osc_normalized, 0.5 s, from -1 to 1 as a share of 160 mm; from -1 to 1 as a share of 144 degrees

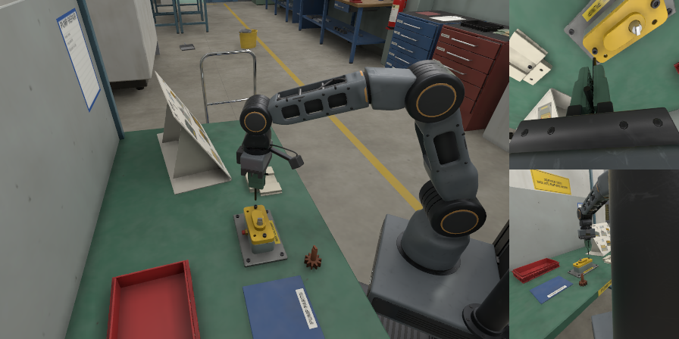R 507 148 150, 1 0 -100, -17 99 0, 4. Base. Camera 241 696 633, 36 -72 -59, -90 -44 -1

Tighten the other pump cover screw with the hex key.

[0.000, 0.002, -0.143, -0.001, -0.003, 0.000, 1.00, 0.000, 0.000, 0.000]
